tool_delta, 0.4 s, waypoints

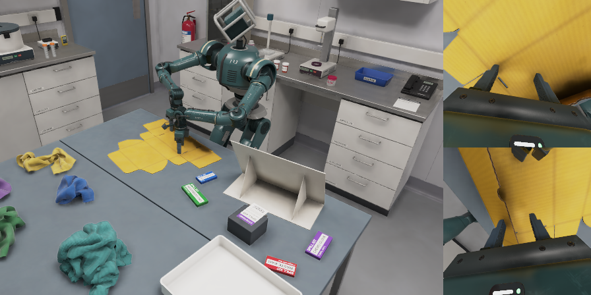R -221 972 1769, -5 100 -3, -76 -6 -64, 51. L -180 1013 1624, -1 100 0, 8 0 100, 75. Base. Camera 1028, 2 53 85, 100 -4 0

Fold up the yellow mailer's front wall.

R484477486501500523524 L498501515500499500501 B500500500
